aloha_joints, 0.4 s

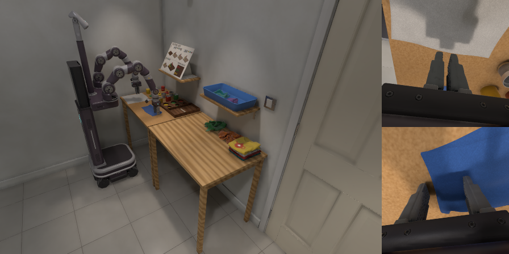R joints 11 40 25 92 -6 22 -5, 452 -273 17, 1 -4 -100, 0 100 -4, 58. L joints -8 16 36 98 9 29 -90, 413 119 100, 0 -8 -100, 100 0 0, 11. Torso joints 658. Base. Camera -306 -2020 951, 48 72 -50, 84 -54 2
[-0.146, 0.287, 0.627, 1.715, 0.159, 0.506, -1.564, 0.12, 0.191, 0.694, 0.441, 1.614, -0.106, 0.377, -0.092, 0.62, 0.658, 0.000, 0.000, 0.000]

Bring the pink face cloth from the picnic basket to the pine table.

[-0.146, 0.288, 0.626, 1.714, 0.159, 0.507, -1.564, 0.12, 0.189, 0.705, 0.444, 1.607, -0.107, 0.370, -0.089, 0.62, 0.658, 0.000, 0.000, 0.000]
